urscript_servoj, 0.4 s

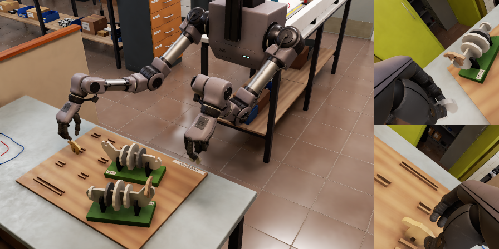R joints 47 13 63 17 -71 -10, 711 -380 101, 5 1 -100, 100 6 5, 24, tips 15 27 124, 22 66 125, 5 66 125, -11 40 66, -27 37 59. L joints 42 -13 99 -14 -100 -2, 619 198 224, 5 1 -100, -100 0 -5, 3, tips 15 -37 124, 21 -54 126, 5 -55 125, -12 -43 56, -28 -40 51. Torso joints 404. Base. Camera 1350 789 983, -63 -53 -56, -63 78 -3
servoj([0.8186, 0.2330, 1.0929, 0.2915, -1.2377, -0.1678]) # right
rq_move(192) # right
set_thumb([0.015, 0.027, 0.124]) # right
set_index([0.022, 0.066, 0.125]) # right
set_middle([0.005, 0.066, 0.125]) # right
set_ring([-0.011, 0.040, 0.066]) # right
set_little([-0.027, 0.037, 0.059]) # right
servoj([0.7278, -0.2308, 1.7200, -0.2438, -1.7468, -0.0390]) # left
rq_move(248) # left
set_thumb([0.015, -0.037, 0.124]) # left
set_index([0.021, -0.054, 0.126]) # left
set_middle([0.005, -0.055, 0.125]) # left
set_ring([-0.012, -0.043, 0.056]) # left
set_little([-0.028, -0.040, 0.051]) # left
set_torso([0.404])
set_base([0.000, 0.000, 0.0000])

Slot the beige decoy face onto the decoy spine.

servoj([0.8348, 0.2287, 1.0548, 0.2765, -1.2117, -0.1702]) # right
set_index([0.022, 0.067, 0.125]) # right
set_ring([-0.012, 0.040, 0.066]) # right
set_little([-0.027, 0.038, 0.059]) # right
servoj([0.7290, -0.2300, 1.7188, -0.2423, -1.7477, -0.0382]) # left
rq_move(255) # left
set_thumb([0.021, -0.073, 0.105]) # left
set_index([0.019, -0.033, 0.116]) # left
set_middle([0.005, -0.039, 0.116]) # left
set_ring([-0.012, -0.042, 0.056]) # left
set_little([-0.027, -0.040, 0.051]) # left
set_base([0.000, 0.000, -0.0003])
